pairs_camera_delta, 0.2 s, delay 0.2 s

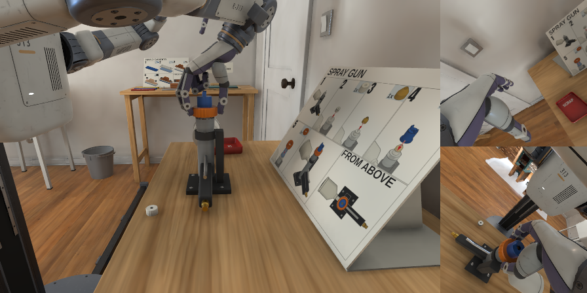R -33 -82 548, 1 95 31, -99 5 -13, 48, tips 17 15 125, 24 78 126, 6 78 126, -10 43 56, -22 41 51. L -1 -385 848, 1 95 31, -100 2 -3, 96, tips 15 12 123, 21 -106 124, 4 -106 125, -13 -107 122, -28 -104 102. Camera 276, -1 -95 -31

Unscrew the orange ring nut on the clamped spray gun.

R: position x=+0 y=-1 z=-1 rotation rx=-0.1 ry=+0.0 rz=+0.0 grip=+14 thumb thumb_x=-1 thumb_y=-6 thumb_z=+0 index index_x=+0 index_y=+6 index_z=+0 middle middle_x=+0 middle_y=+6 middle_z=+0 ring ring_x=+0 ring_y=-1 ring_z=+4 little little_x=+1 little_y=-2 little_z=+5 | L: position x=+0 y=+0 z=+0
